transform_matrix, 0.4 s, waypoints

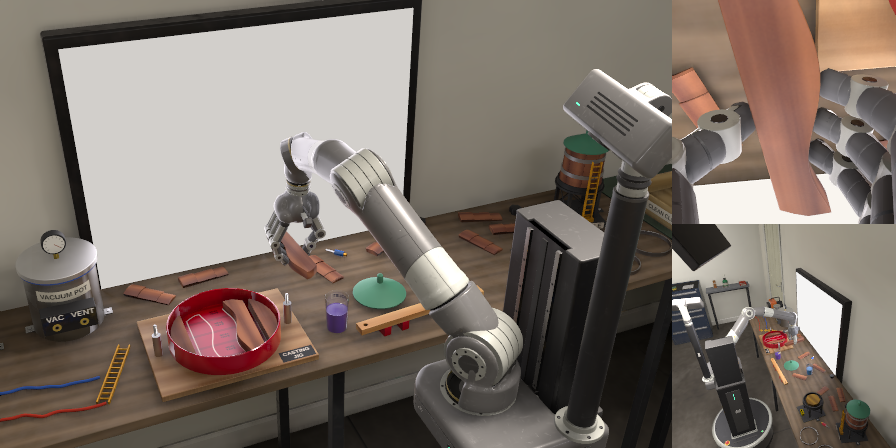R 198 -655 131, 6 -5 -100, 99 -12 6, 38, tips 0 -32 175, 30 30 178, 0 30 178, -30 30 178. Base. Camera 776 955 1226, -34 -79 -51, -92 39 1
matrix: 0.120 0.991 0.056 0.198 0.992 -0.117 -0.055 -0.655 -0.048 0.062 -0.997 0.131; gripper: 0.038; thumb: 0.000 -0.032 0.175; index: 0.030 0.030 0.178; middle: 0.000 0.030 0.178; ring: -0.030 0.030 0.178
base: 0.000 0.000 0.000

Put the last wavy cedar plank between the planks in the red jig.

matrix: 0.287 0.954 0.091 0.232 0.947 -0.268 -0.178 -0.631 -0.145 0.137 -0.980 0.196; gripper: 0.023; thumb: 0.000 -0.019 0.172; index: 0.030 0.023 0.176; middle: 0.000 0.022 0.176; ring: -0.030 0.024 0.176
